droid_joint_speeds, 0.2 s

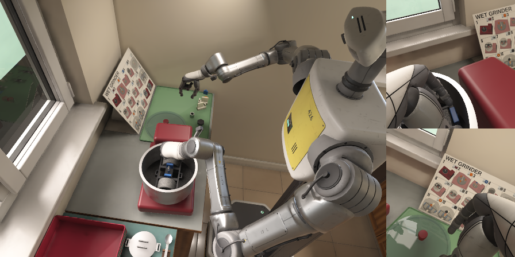R joints -10 66 -16 120 36 -40 48, 509 -437 213, 11 22 -97, 99 -4 10, 23, tips 14 23 134, 17 79 136, 7 47 80, -11 43 71. L joints 27 16 -61 111 1 -77 84, 526 -78 196, 0 -40 -92, -100 -2 1, 22, tips 14 -25 134, 16 -78 135, 7 -47 72, -11 -45 64. Torso joints 899. Base. Camera 433 550 1101, 2 -65 -76, -99 -12 8

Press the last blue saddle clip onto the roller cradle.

[-0.27, 0.08, 0.08, -0.22, -0.33, -0.04, -0.11, 0.78, 0.000, 0.000, 0.000, 0.000, 0.000, 0.000, 0.000, 0.000, 0.000, 0.000, 0.000, 0.000, 0.04, 0.00, 0.04, 0.10, 0.05, -0.12, -0.02, 0.79, -0.002, -0.005, 0.000, 0.000, 0.006, 0.001, -0.005, 0.000, 0.023, 0.000, -0.002, 0.018, 0.000, 0.000, 0.000, 0.00]
